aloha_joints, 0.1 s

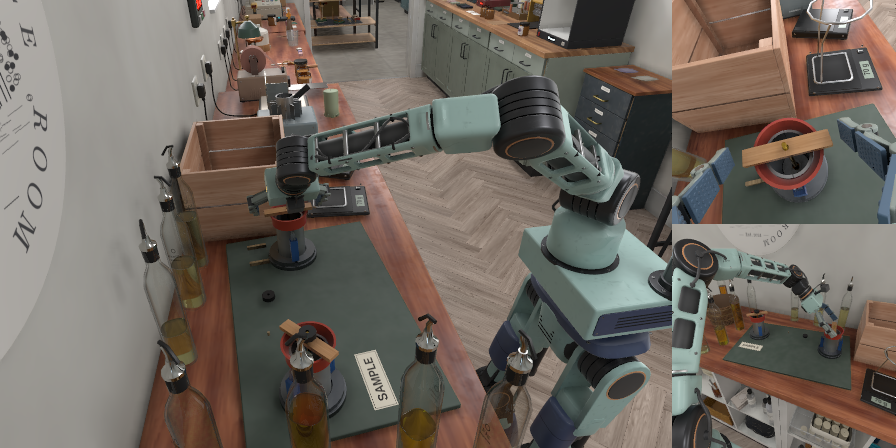R joints -32 50 -55 81 -6 54 -99, 623 -196 154, 7 -70 -71, -99 -11 0, 127. Torso joints 444. Base. Camera 629 699 691, -10 -83 -56, -99 15 -3
[-0.561, 0.872, -0.951, 1.407, -0.107, 0.937, -1.731, 0.92, 0.444, 0.000, 0.000, 0.000]

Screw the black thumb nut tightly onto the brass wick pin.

[-0.567, 0.867, -0.953, 1.402, -0.110, 0.948, -1.731, 0.92, 0.444, 0.000, 0.000, 0.000]
